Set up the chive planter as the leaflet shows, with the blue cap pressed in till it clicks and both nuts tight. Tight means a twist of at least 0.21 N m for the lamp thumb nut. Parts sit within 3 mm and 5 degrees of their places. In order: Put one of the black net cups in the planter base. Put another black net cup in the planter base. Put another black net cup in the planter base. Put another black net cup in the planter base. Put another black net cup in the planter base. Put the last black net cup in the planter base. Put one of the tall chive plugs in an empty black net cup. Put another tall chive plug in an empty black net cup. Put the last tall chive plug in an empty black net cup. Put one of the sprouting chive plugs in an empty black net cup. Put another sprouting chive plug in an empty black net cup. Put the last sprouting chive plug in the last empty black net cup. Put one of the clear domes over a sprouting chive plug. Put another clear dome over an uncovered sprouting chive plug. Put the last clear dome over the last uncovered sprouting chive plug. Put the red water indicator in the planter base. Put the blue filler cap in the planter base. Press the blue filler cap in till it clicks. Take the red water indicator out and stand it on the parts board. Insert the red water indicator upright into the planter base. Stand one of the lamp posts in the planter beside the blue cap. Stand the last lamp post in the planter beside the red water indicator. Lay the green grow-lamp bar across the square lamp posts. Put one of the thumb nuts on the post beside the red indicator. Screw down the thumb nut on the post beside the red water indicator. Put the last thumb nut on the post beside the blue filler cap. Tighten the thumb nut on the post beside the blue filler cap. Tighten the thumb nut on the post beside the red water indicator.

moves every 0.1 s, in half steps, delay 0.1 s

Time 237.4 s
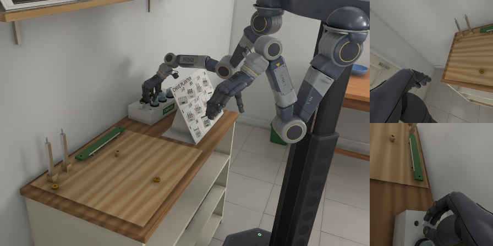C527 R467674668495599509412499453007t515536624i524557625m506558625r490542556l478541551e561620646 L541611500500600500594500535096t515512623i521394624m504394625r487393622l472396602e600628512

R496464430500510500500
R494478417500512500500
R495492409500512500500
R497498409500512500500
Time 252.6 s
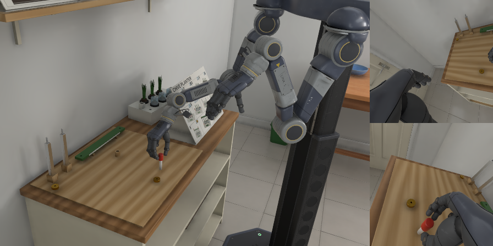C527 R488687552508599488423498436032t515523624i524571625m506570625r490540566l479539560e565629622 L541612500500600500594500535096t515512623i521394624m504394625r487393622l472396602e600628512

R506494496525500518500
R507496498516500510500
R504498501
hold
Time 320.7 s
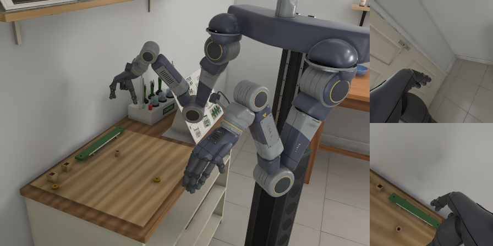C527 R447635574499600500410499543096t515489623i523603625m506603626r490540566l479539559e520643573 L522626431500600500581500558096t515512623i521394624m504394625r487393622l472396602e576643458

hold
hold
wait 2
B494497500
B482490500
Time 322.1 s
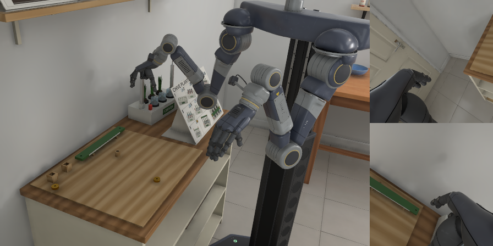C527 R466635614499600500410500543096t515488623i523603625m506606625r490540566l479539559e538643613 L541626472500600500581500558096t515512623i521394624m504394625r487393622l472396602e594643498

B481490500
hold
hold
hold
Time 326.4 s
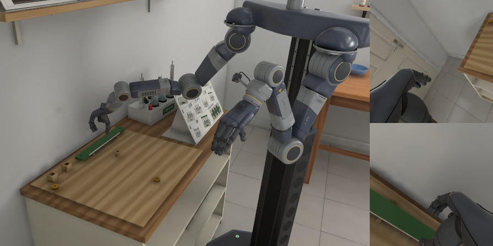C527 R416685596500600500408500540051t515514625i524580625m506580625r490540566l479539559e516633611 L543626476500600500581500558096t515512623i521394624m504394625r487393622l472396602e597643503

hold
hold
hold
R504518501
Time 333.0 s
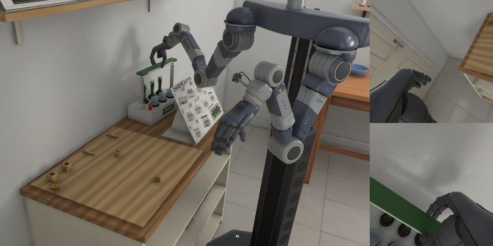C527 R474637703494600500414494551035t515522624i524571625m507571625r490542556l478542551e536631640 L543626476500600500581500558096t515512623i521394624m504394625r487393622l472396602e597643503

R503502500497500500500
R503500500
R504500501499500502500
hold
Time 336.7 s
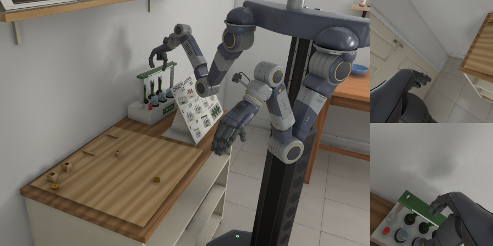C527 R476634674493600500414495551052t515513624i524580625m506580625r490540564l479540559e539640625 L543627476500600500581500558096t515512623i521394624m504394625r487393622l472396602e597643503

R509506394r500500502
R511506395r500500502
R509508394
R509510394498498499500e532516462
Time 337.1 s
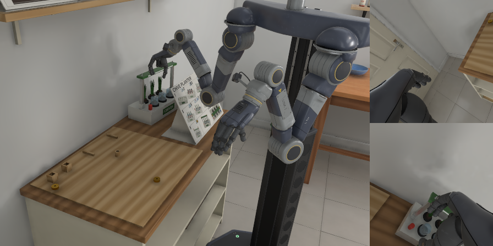C527 R477636650495600500414495551052t515513625i524580625m506580625r490540566l479539559e545645614 L543626476500600500581500558096t515512623i521394624m504394625r487393622l472396602e597643503

R511512395e534512466
R511514395500500497500
R508514395
R508516395
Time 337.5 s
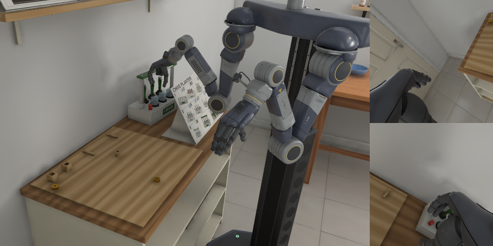C527 R479639626496600500414496551052t515513625i524580625m506580625r490540566l479539559e552648606 L543626476500600500581500558096t515512623i521394624m504394625r487393622l472396602e597643503

R510518397
R509520398
R509522398
R509524398500498497500
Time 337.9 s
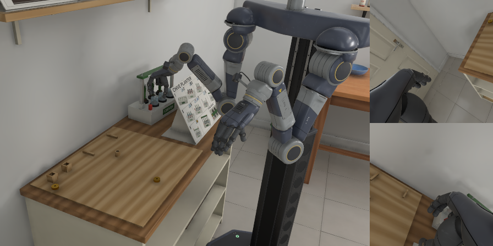C527 R480643603496600500414496551052t515513625i524580625m506580625r490540566l479539559e559649602 L543626476500600500581500558096t515512623i521394624m504394625r487393622l472396602e597643503

R509526398
R508528400498500499500
R508532400
R508534403
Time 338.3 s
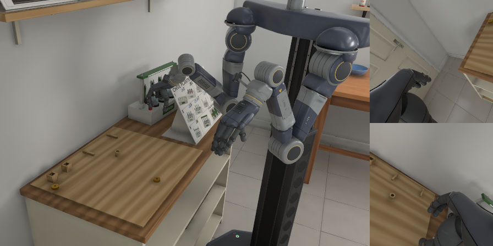C527 R482650580497600500414497550052t515513625i524580625m506580625r490540566l479539559e556649602 L543627476500600500581500558096t515512623i521394624m504394625r487393622l472396602e597643503

R508536403498500499500
R510540404500500497500
R509546405e453492491
R508550410e453492486
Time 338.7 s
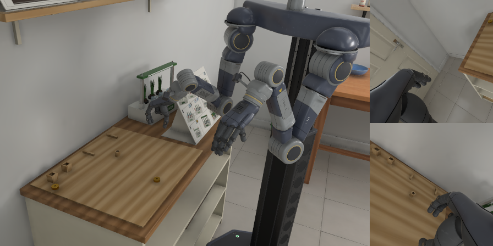C527 R483659559498600501414498550052t515513625i524580625m506580625r490540566l479539559e548647600 L543626476500600500581500558096t515512623i521394624m504394625r487393622l472396602e597643503

R507554414e456490479
R508560417
R507566421498498499500
R507576431
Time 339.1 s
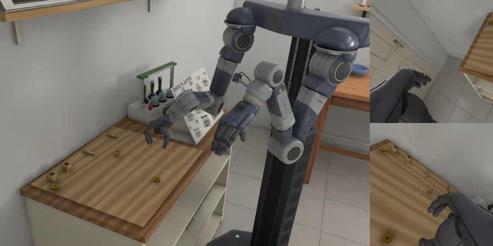C527 R485673540499600501413498550052t515513625i524580625m506580625r490540566l479539559e539645595 L543626476500600500581500558096t515512623i521394624m504394625r487393622l472396602e597643503

R506582443498500499500
R504580463
R501570481498500499500
R502542494
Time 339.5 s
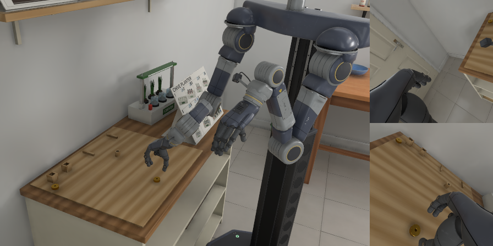C527 R485691531499600501414499550052t515513625i524580625m506580625r490540566l479539559e537644590 L543627475500600500581500558096t515512623i521394624m504394625r487393622l472396602e597643503

hold
hold
R502498501
R502502501t500505500i500496500m500496500
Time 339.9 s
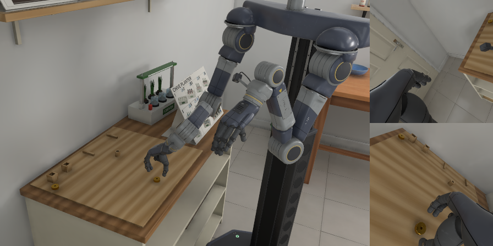C527 R485693530500600500413500550052t515513625i524580625m506580625r490540566l479539559e537644590 L543626476500600500581500558096t515512623i521394624m504394625r487393622l472396602e597643503

R500520503i500495500m500495500
R502538504t500505500i500495500m500495500
R502542504t500501500i500500501m500499500
R500534503t501509499i500496500m500496499r500500499
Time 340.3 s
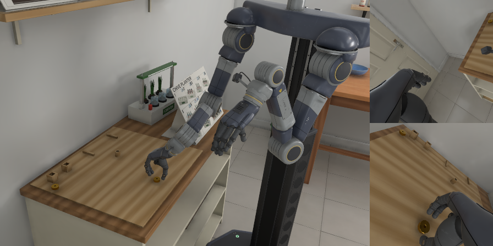C527 R485699531500600500413500550042t515518625i524575625m506575625r490540566l479539559e538645591 L543627475500600500581500558096t515512623i521394624m504394625r487393622l472396602e597643503

R502520501t500503500i500498500m500498500r500501500
Rt500509499i500494499m500495499r500500499
Rt499498500i500499500m500500501r500500501
Ri500501500m500501500
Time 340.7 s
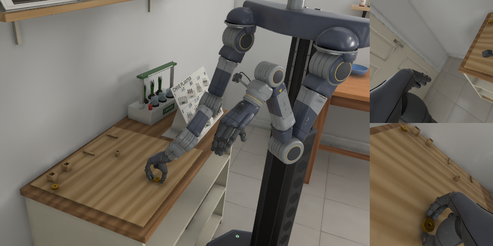C527 R485702531500600500413500550031t515525624i524571625m506571625r490540565l479539559e538645590 L543626476500600500581500558096t515512623i521394624m504394625r487393622l472396602e597643503

Ri500502500
Rt500497500m500501500
hold
R500500503
hold
Rt500499501
Rt500500501
hold
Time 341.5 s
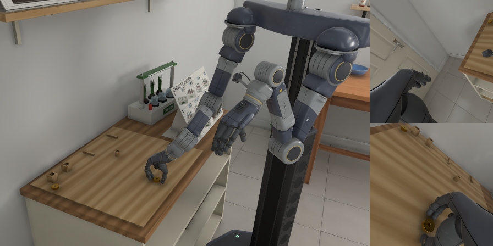C527 R485702531500600500413500550038t515520625i524573625m506573625r490540566l479539559e538645590 L543626476500600500581500558096t515512623i521394624m504394625r487393622l472396602e597643503

Rt500506500i500496500m500495500
hold
Rt500507499i500496500m500495500
Rt500507499i500496500m500495500
Ri500496500m500496500
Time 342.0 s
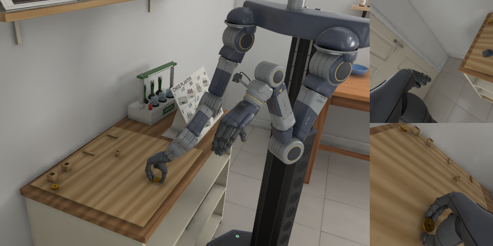C527 R485702531500600500413500550028t515525625i524568625m506568625r490540566l479539559e538645590 L543627475500600500581500558096t515512623i521394624m504394625r487393622l472396602e597643503

Rt500504500i500496500m500497500
Rt500504499i500499500m500498499r500500499
Rt501515496i499494498m500493497r500500497l500500498
Rt503525491i498489496m499489495
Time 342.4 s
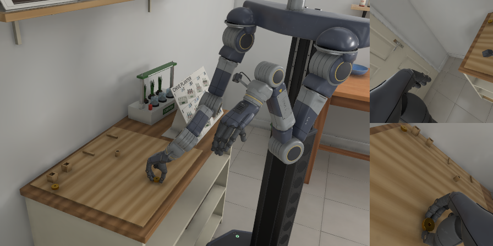C527 R485702531500600500413500550022t515528624i524565625m506564625r490540566l479539559e538645590 L543627475500600500581500558096t515512623i521394624m504394625r487393622l472396602e597643503

Rt502521493i499490497m499491496r500500497l501500497
R502492501t502515496i499492498m500493498r500500497
R502478501t501514496m500493498r500500497l501501498
R499456504500494500500t501513496m500494498r500500497l500500498
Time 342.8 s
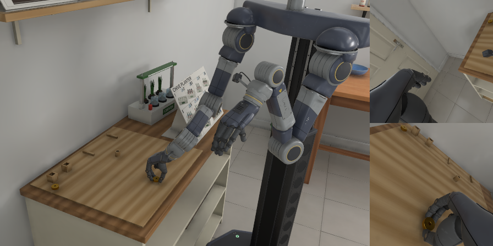C527 R485701531500600500413500550019t515530624i524565625m506563625r490540562l479539556e539645591 L543627475500600500581500558096t515512623i521394624m504394625r487393622l472396602e597643503

R497428510500486500500t501512497i499493498r500500497l500500498
R492410521500480500500t501510497i499494498m500495498l500500498e506504526
R484404533500476500500r500501497l500501498e508504530
R479408547500474500500t501512497l500501498e516506529
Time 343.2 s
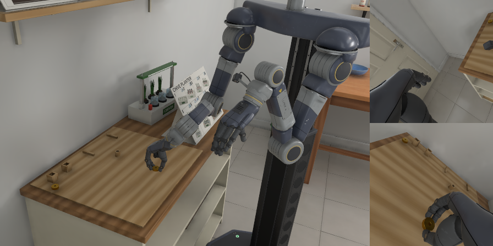C527 R483685534500600500408500539020t515529624i524565625m506563625r490540559l479540553e541646596 L543627475500600500581500558096t515512623i521394624m504394625r487393622l472396602e597643503

R474412557500474500500t501514496i499493498m500494498e519506526
R469420564500474500500t502516495i499492498m500493497r499501499l500501499e517504524
R467428570502474501500l500501499
R465434576502476501500r500502499
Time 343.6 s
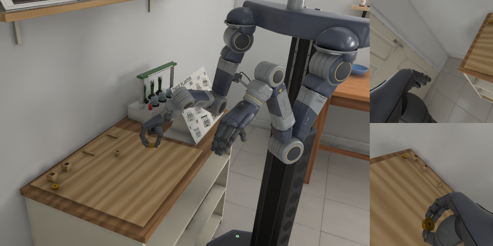C527 R477666547500600499402500520019t515530624i524565625m506563625r490541557l478541551e545647601 L543626476500600500581500558096t515512623i521394624m504394625r487393622l472396602e597643503

R465438580500476500500t502515496
R464442585500474500500
R464448588502474501500
R466452589502474501500
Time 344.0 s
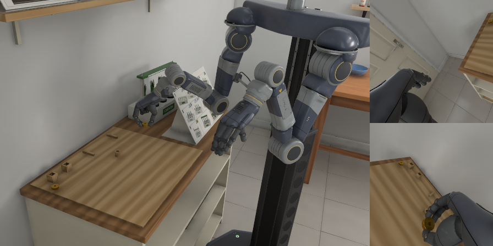C527 R469653565500600499400500501019t515530624i524565625m507563625r490543556l478542551e545647605 L543627476500600500581500558096t515512623i521394624m504394625r487393622l472396602e597643503

R468456593500474500500t501514496m499494498r499501500
R470460594500476500500t501513496e471488534
R473462596502476501500e467486540
R475466600502474501500t501512497i498493498m500494498e468482541
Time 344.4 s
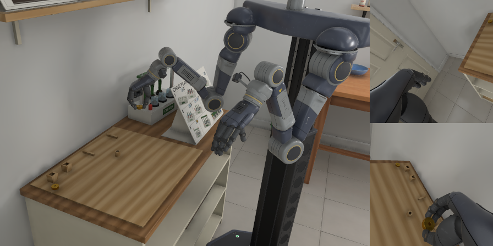C527 R461644586500600500402500482019t515530624i524565625m506563625r490543556l478542551e539644612 L543626476500600500581500558096t515512623i521394624m504394625r487393622l472396602e597643503

R480468601500474500500
R484472602500474500500
R486476603500474500500
R488478602500476500500
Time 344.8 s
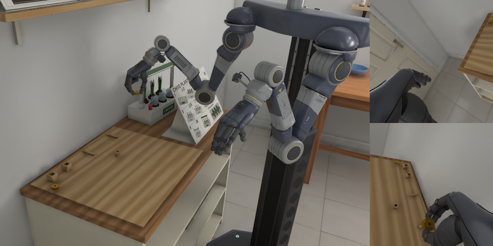C527 R456637608500600500407500463019t515529624i523565625m506563625r490543556l478542551e533639622 L543626476500600500581500558096t515512623i521394624m504394625r487393622l472396602e597643503

R493480603500476500500m500495499
R496482605502474501500t501512497
R498484606502474501500m500495498
R501486606500476500500t501511497
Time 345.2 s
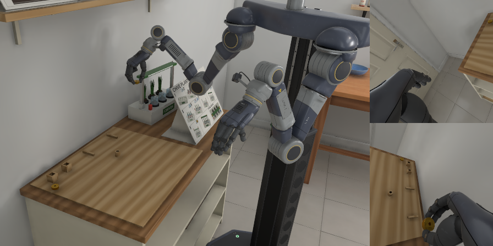C527 R454633632500600500416500445020t515529624i523565625m506563626r490543556l478542551e528631633 L543626476500600500581500558096t515512623i521394624m504394625r487393622l472396602e597643503

R503490606500476500500t501510498i500494499m500496498
R506492605502474501500
R509494605502474501500
R508500596502476501500t501509498i499495499
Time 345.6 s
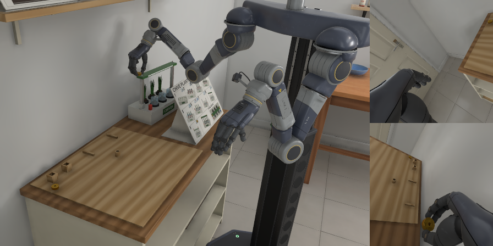C527 R454632656500600500429500430020t515529624i524565625m506563625r490543556l478542551e524620645 L543626476500600500581500558096t515512623i521394624m504394625r487393622l472396602e597643503

R508510582502480501500t501507498i499496499m500497499
R506512553500486500500t500506498i499497499m500498499
R505506521t500505499r500499501l500500501
Rt500505499m500499500r500499502l501499502
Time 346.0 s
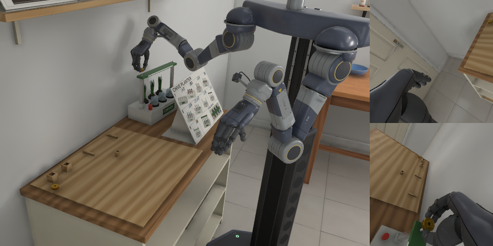C527 R455634671500600499438499421020t515529624i524565625m506563625r490543556l478542551e523611651 L543626476500600500581500558096t515512623i521394624m504394625r487393622l472396602e597643503

R504498498
R504498498502500501500t501506498m500498499
hold
Rt501505499
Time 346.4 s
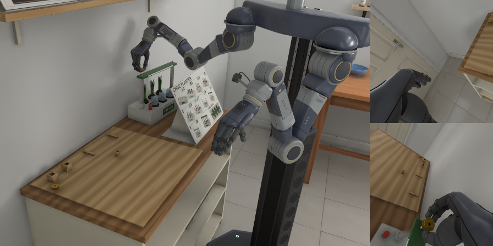C527 R455634671499600500439500421021t514529624i524565625m506563625r490542558l479541553e523612651 L543627476500600500581500558096t515512623i521394624m504394625r487393622l472396602e597643503

Rt501507499i499496499m500497499
Rt501510498i499494499m500496499r500500499l500501499
Rr500501498
hold
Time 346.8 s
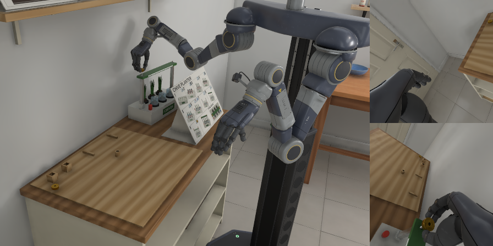C527 R455634671499600500438500421020t515529624i523565626m506563625r490542558l478541552e523612651 L543626476500600500581500558096t515512623i521394624m504394625r487393622l472396602e597643503

Rt501508498l500500499
Rt501507498i500496498m500497499
Rt500505499i500496499
Ri500497499m500498500r500499501l501499501
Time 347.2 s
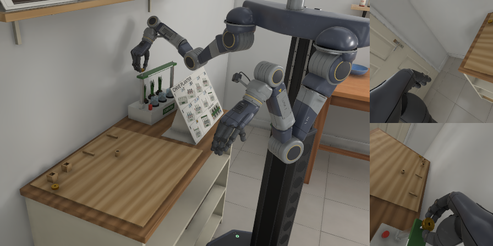C527 R455634671499600500438500421020t515529624i524565625m506563625r490543556l478542551e523612651 L543626476500600500581500558096t515512623i521394624m504394625r487393622l472396602e597643503

R506504499i499496499r500499502l501499502
R507512500t501506499
R504514501i499497499
R503510500t501505499r500500501
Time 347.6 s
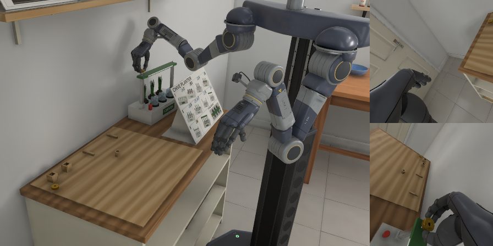C527 R455636671499600500439500421021t514528624i524565625m506563626r490542558l478541553e524613650 L543626476500600500581500558096t515512623i521394624m504394625r487393622l472396602e597643503

R503504500m500499499l500500501
Rr500499501
hold
Rt501507498i500496499m500497499
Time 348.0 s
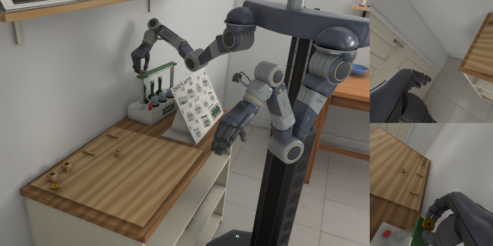C527 R455637671499600500439500421021t514528624i523565625m506563625r490542559l478540554e524613650 L543626476500600500581500558096t515512623i521394624m504394625r487393622l472396602e597643503

R503498500t501509498i499495499m500496499r500501499l501500499e503496507
R503486500t501510498r500501498l500501498
R504472501t501507498i499496499m500498499
R506476499t501506499
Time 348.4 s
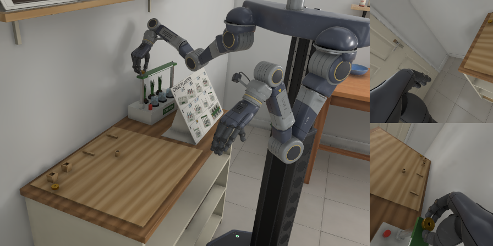C527 R455636671500600500438500421020t515529624i523565625m506563625r490542558l478541552e524612651 L543626476500600500581500558096t515512623i521394624m504394625r487393622l472396602e597643503

Rt501505499i500496499l501500500
Rr500500501l501499501
hold
R503500500
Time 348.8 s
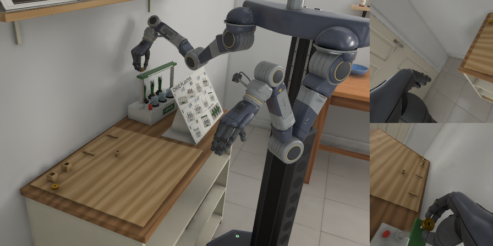C527 R455634671499600500438500421021t515529624i524565625m506563625r490542558l479541553e524612652 L543626476500600500581500558096t515512623i521394624m504394625r487393622l472396602e597643503

R500506500r500500501l500500501
R501514498
R503516500
R503512500
